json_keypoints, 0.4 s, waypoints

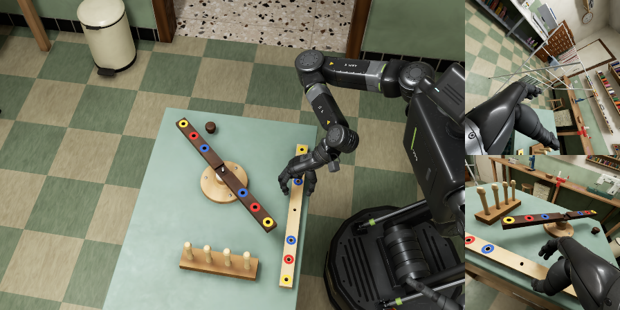R 419 -62 50, 12 34 -93, 95 -32 1, 50, tips 15 14 124, 24 79 126, 7 79 125, -10 40 66, -21 39 59. L 328 420 378, 88 -46 -6, -42 -84 34, 96, tips 15 12 123, 21 -106 124, 4 -106 125, -13 -107 122, -28 -104 102. Base. Camera 686 693 1464, -6 -54 -84, -99 16 -4
{"right": {"points": [404.6, -103.1, 162.3, 386.2, -51.3, 50.1, 452.4, -73.5, 50.7], "thumb": [14.5, 14.3, 124.4], "index": [24.0, 79.2, 125.6], "middle": [6.6, 79.1, 125.4], "ring": [-10.1, 39.9, 65.7], "little": [-21.1, 39.3, 59.2]}, "left": {"points": [222.4, 475.9, 384.3, 304.0, 371.3, 397.2, 352.9, 469.0, 358.0], "thumb": [15.0, 12.0, 123.1], "index": [21.1, -105.6, 124.2], "middle": [4.0, -106.2, 125.3], "ring": [-12.6, -106.9, 121.5], "little": [-28.2, -104.4, 102.2]}, "base": [0.0, 0.0, 0.000]}

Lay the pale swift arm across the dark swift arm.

{"right": {"points": [406.7, -97.9, 143.3, 388.1, -46.1, 31.2, 454.3, -68.2, 31.7], "thumb": [14.6, 14.2, 124.4], "index": [24.0, 79.3, 125.6], "middle": [6.1, 78.9, 125.4], "ring": [-10.1, 39.8, 65.7], "little": [-20.8, 39.4, 59.3]}, "left": {"points": [222.3, 476.2, 384.1, 303.9, 371.6, 397.0, 352.8, 469.3, 357.9]}}
